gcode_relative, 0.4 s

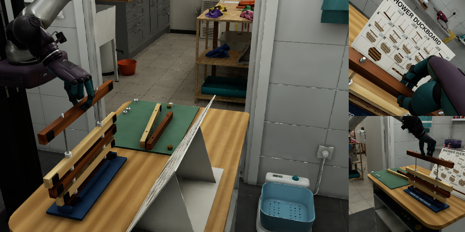R 499 -348 276, 5 -4 -100, 100 1 5, 13, tips 15 32 124, 24 60 125, 6 60 126, -10 43 56, -22 42 51. Base. Camera 1011 -1160 689, -26 86 -44, 96 28 0

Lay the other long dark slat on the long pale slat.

G91 G1 X-0.1 Y-0.1 Z-55.9 A0.0 B0.0 C0.0 S0.5
